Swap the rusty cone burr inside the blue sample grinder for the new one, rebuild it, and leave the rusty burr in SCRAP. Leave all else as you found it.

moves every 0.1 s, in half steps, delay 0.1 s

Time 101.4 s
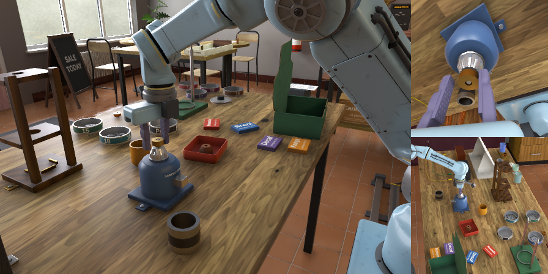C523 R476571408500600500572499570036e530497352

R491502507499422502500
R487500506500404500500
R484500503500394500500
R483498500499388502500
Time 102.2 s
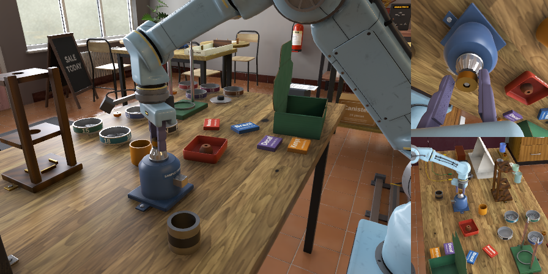C523 R471572409500600500445500583036e534493366

R492500487499388502500
R493500483499388502500
R498500482500388500500
R502500482500386500500
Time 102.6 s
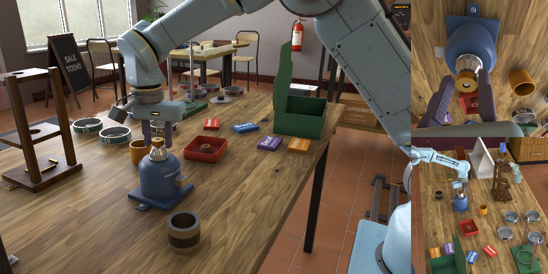C523 R469572406500600500401500514036e537492371

R506500483502388501500
R509500486501388503500
R513498487499388502500
R516500491500388500500
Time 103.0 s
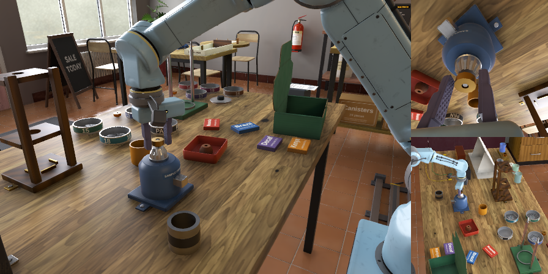C523 R470572402500600500424500435036e541490376

R515500493502386501500
R516500497502390501500
R516498501500390500500
R518500504500392500500
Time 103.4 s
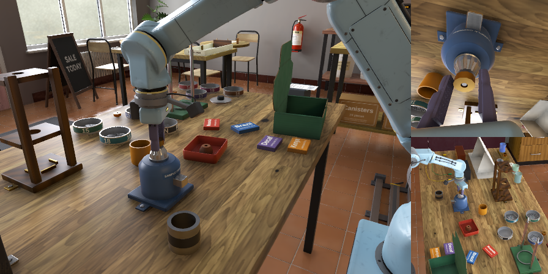C523 R473572401500600500498500400036e545488380

R516500508499392502500
R514500509499392502500
R511500512499392502500
R508500513501394503500
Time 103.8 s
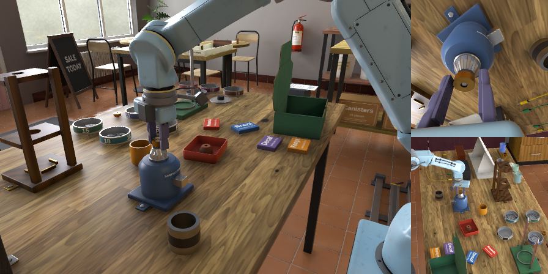C523 R477572402500600500571500430036e549487386

R506500515502396501500
R503500516500398500500
R499500516500398500500
R495498515499400502500
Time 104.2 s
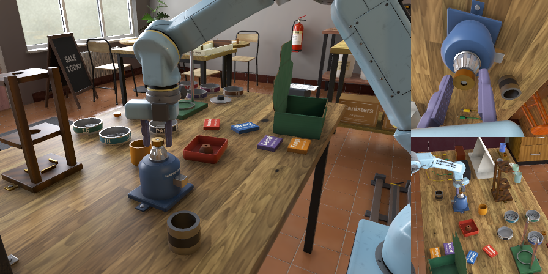C523 R478572405500600500600500500036e551488392

R491498507499414502500
R492500506500434500500
R493502502500460500500
R496500501500482500481
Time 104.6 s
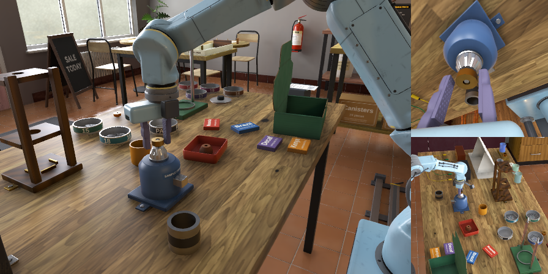C523 R477572408500600500580500560036e551491398

hold
R500500500
hold
hold
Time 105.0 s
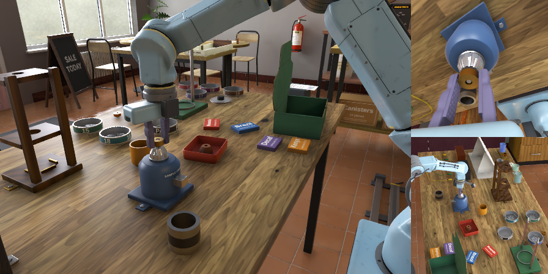C523 R476571408500600500575500567026e551491399

hold
hold
hold
R503502499500520500500
R504502495500542500500
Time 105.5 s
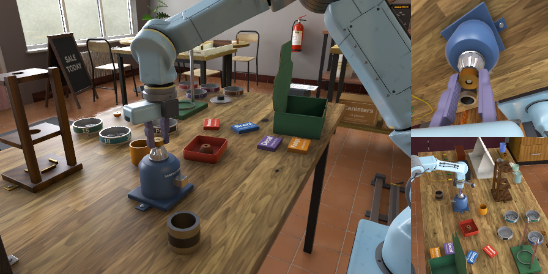C523 R476571408500600500576500565025e551491399

R505502493500566500500
R505502491498584499500
R504502489498598499500
R502502488499604497500
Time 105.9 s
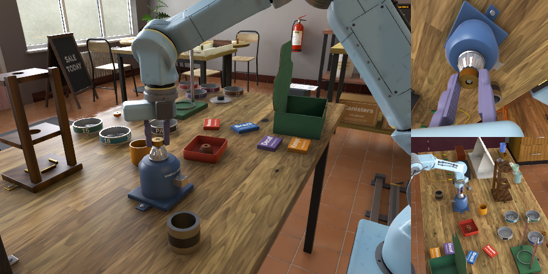C523 R476571406500600500598500518025e551489395

R500502487499606497500
R498502489499606497500
R495502490499606497500
R495502490499606497500
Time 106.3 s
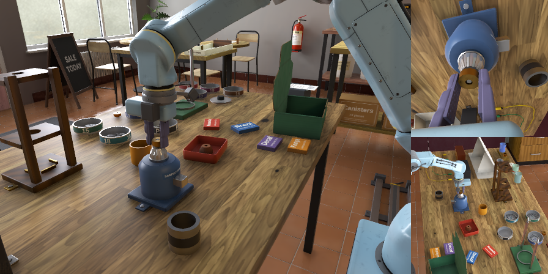C523 R476571404499600500582501443025e549488388

R493504491499608497500
R492504493497612497500
R491504495497614497500
R491504497497612497500
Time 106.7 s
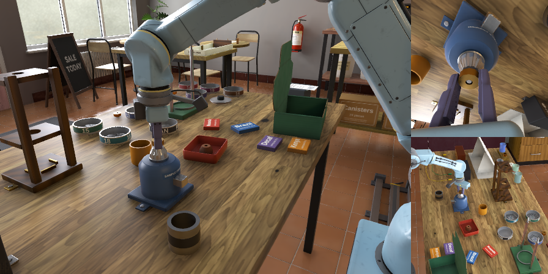C523 R474571403499600501516501401025e546488383

R492504499497614497500
R491504501496616499500
R492504504496616499500
R494504506496618499500
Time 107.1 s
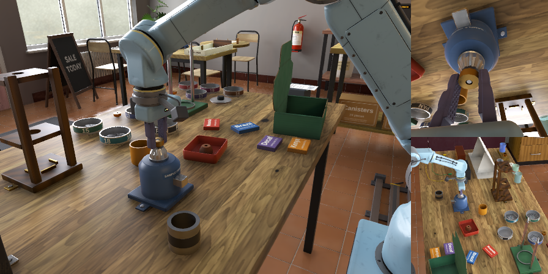C523 R471571404500600501437501422025e542489377

R495504507496620499500
R497506508496620499500
R501506509498618499500
R503506510498618499500
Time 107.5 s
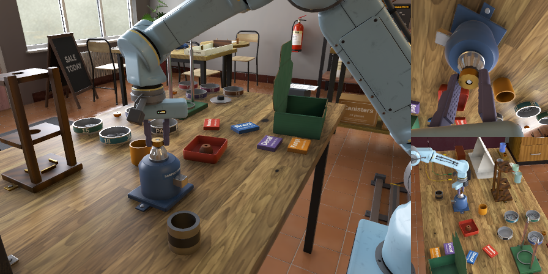C523 R470571406500600501400500498025e539491373

R506506508498620499500
R506506506498618499500
R509506505498618499500
R509506503498618499500
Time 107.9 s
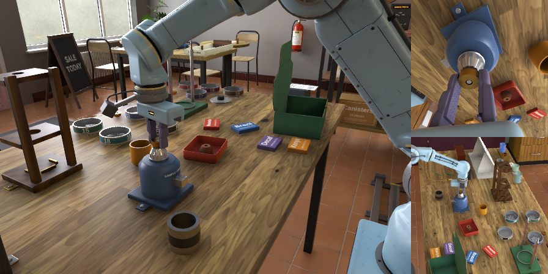C523 R472571408500600501435499576025e536492367

R510506501498618499500
R511506498498618499500
R510506495498614499500
R508506494498606499500
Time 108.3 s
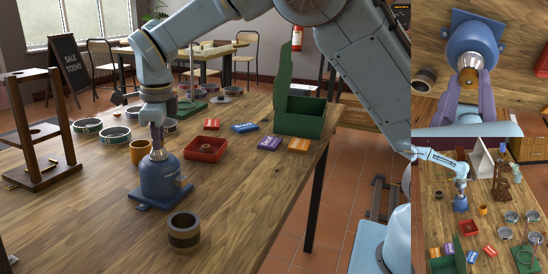C523 R474571409500600501516499599025e534494360

R506506494498592499500
R505506493498572499500
R502506494498548499500
R501506496498524499500
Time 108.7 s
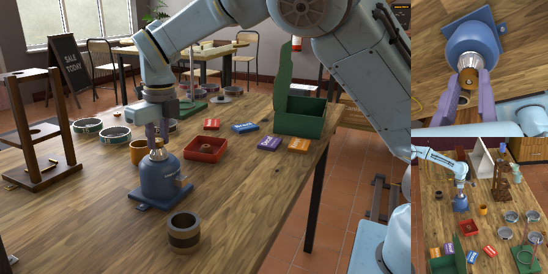C523 R476571408500600500570500571025e531496353

hold
R498506499500502500500
hold
hold
R500500500
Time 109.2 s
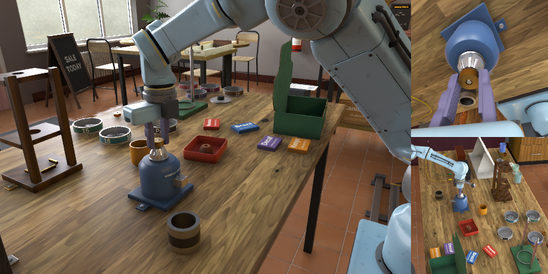C523 R476571408500600500575500567025e530497352

hold
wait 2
R500500500500500500511
hold
hold
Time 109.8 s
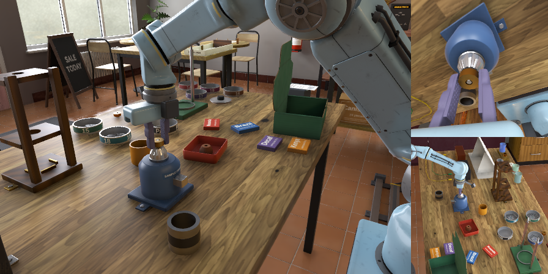C523 R476571408500600500575500566026e531497352

hold
R500502500500498500500
R501504504500486500500
R501506509500470500500
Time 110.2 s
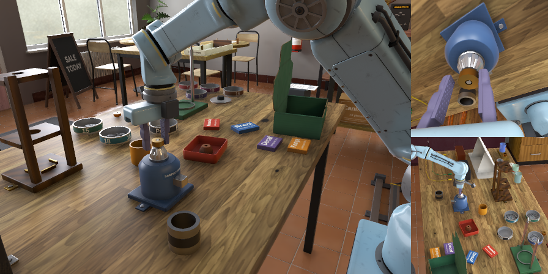C523 R476571408500600501574500567036e531497352

R497504509500444500500
R491500507500420500500
R487498506499402502500
R484498503499392502500
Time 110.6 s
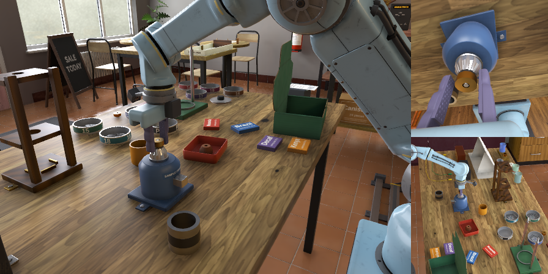C523 R475572409500600501542499591036e532495357

R483500500500388500500
R482500496500386500500
R486498493500388500500
R487500489500388500500
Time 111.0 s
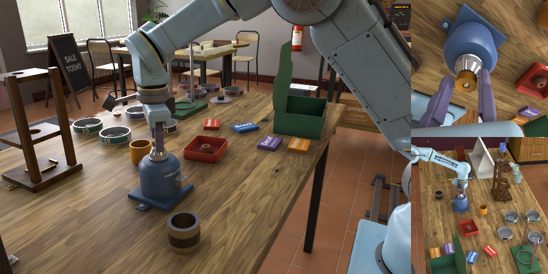C523 R472572410500600500461500592036e534494365

R487502487499388502500
R492500487499388502500
R497498484502388501500
R498500482502386501500
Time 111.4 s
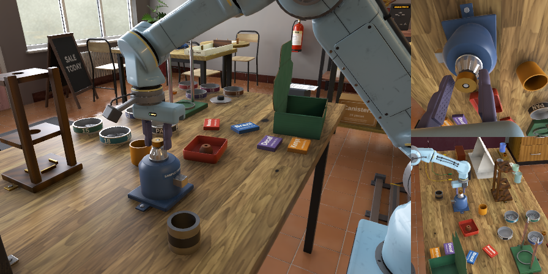C523 R469572407500600500405500533036e536492371

R502500482500386500500
R505500485500388500500
R509498486499388502500
R513500487499388502500
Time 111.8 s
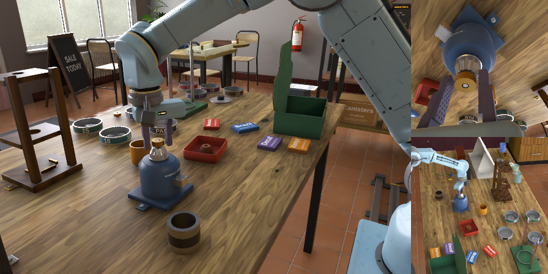C523 R470572403500600500413500450036e539491375

R516500491502388501500
R515500493502388501500
R516500497499390502500
R516500501499390502500
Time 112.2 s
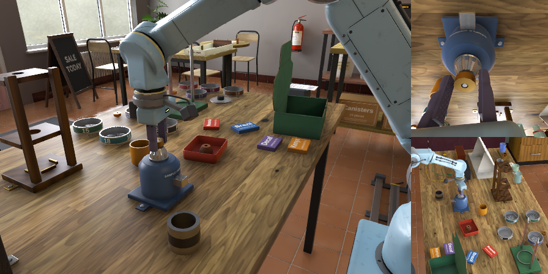C523 R473572401500600500479500402036e544489380

R518500504500392500500
R515498505502394501500
R513500511501394503500
R513500513499392502500
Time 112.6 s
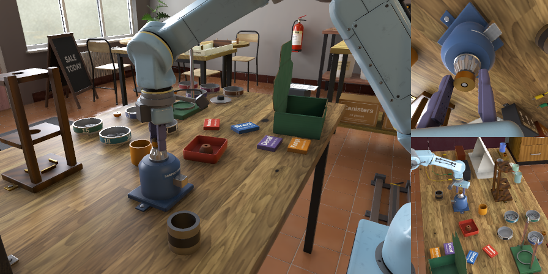C523 R476572402500600500557500418036e548487385

R507500515500394500500
R506500515500394500500
R501500515499396502500
R499500516501396503500
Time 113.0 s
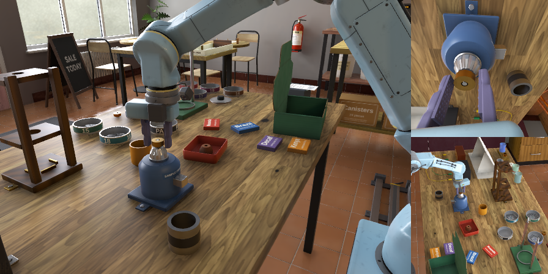C523 R478572405500600500599500483036e551488392

R495500513501402503500
R490500509500416500500
R490500505500436500500
R493500502500464500500
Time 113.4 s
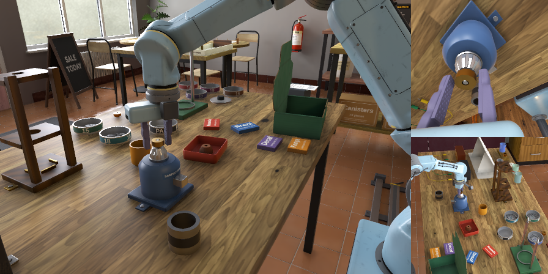C523 R477572408500600500585500552036e552490398

R498498499500484500481
hold
R500500500
hold
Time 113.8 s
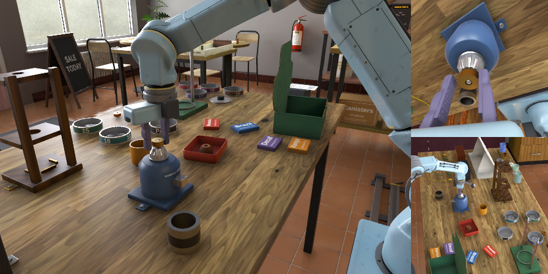C523 R476572408500600500575500567029e551491399

hold
hold
hold
hold
R503500499500518500500
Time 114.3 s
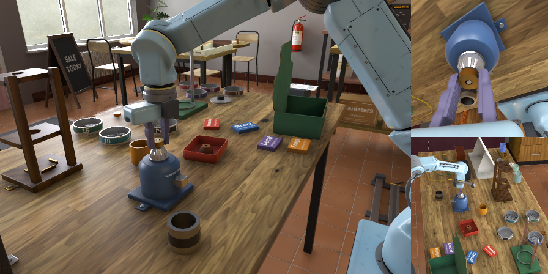C523 R476572408500600500575500566025e551491399

R503502497500540500500
R504502495500564500500
R505502493498582499500
R503502491498594499500
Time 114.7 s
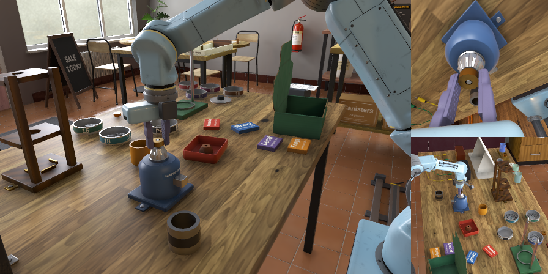C523 R476572407500600500590500544025e551490397

R501502490499604497500
R499502489499606497500
R498502489499608497500
R497502490499606497500
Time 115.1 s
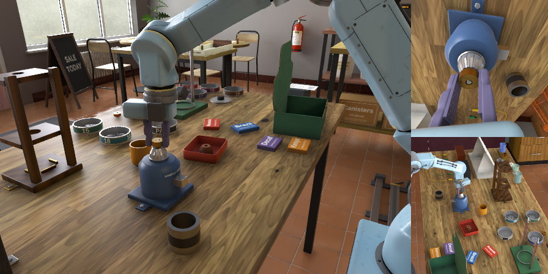C523 R476572404499600500596501472025e550488391

R495502490499608497500
R494502492499610497500
R494504494497610497500
R493504495497612497500
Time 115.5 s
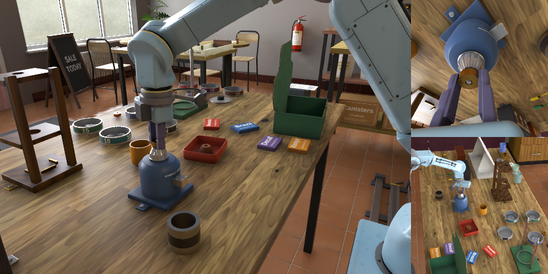C523 R474572403499600501546501411025e547488384

R492504497497612497500
R492504499497612497500
R493504502497614497500
R492504504495612496500
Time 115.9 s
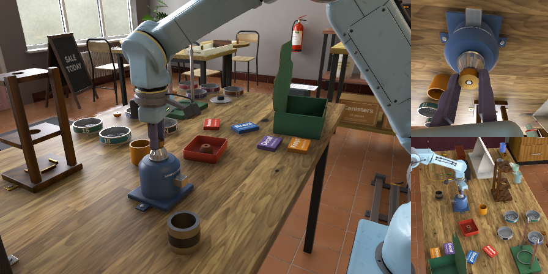C523 R472572403499600501466501406025e544489379

R494504504494612498500
R496504505496614499500
R497504508498612499500
R500506506498610499490
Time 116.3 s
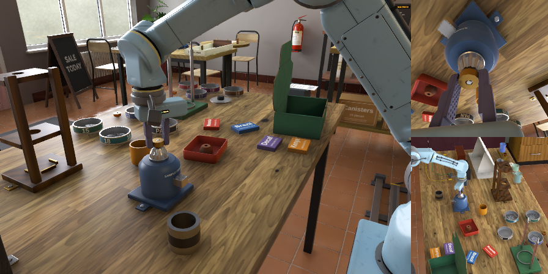C523 R470572405500600501407500463025e540490374

R502506507498612499500
R504506508496612499500
R504506506496612499500
R507506505498612499500
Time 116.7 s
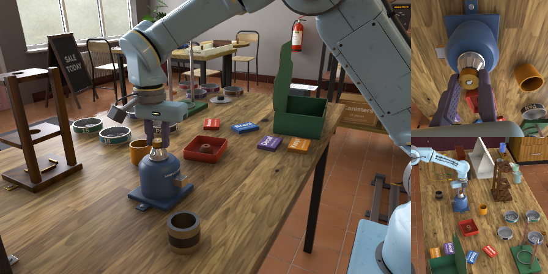C523 R471572407500600501410500544025e537492370

R508506503498612499500
R508506501498610499500
R509506499498610499500
R510506497498604499500
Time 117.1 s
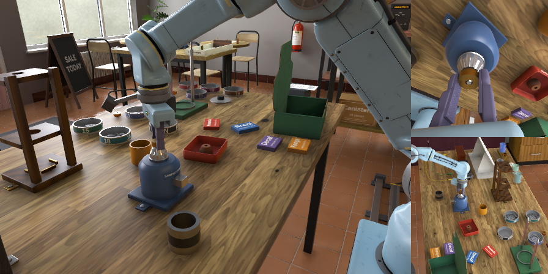C523 R473572409500600501472499596025e535493363

R508506496498598499500
R506506496498582499500
R504506495498566499500
R503506497498550499500
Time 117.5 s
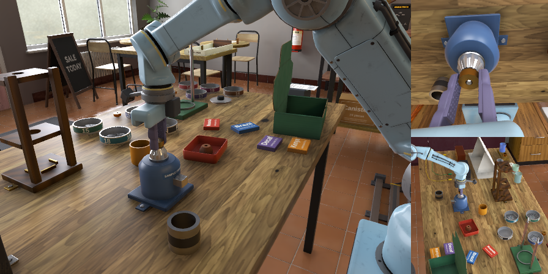C523 R475572409500600501542500591025e532495357

R501506496498542499500
R501506496498536499500
R501506496498534499500
R501506496498534499500e486514480
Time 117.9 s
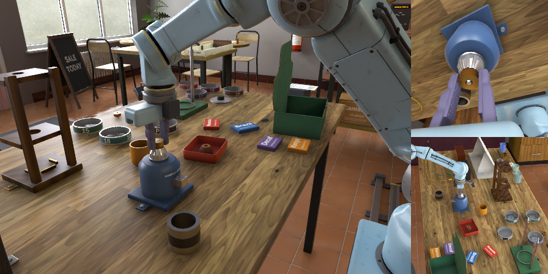C523 R476572408500600501569500572025e531496353

R501508496498536499500e480522472
R501508496498536499500e477528469
R501508496501536498500e475532468
R501508498501530498500e478528471
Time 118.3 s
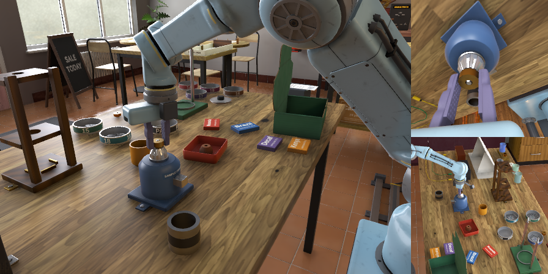C523 R476571407500600500585500552025e528500348

R500500500500498500500e501498503
hold
hold
hold
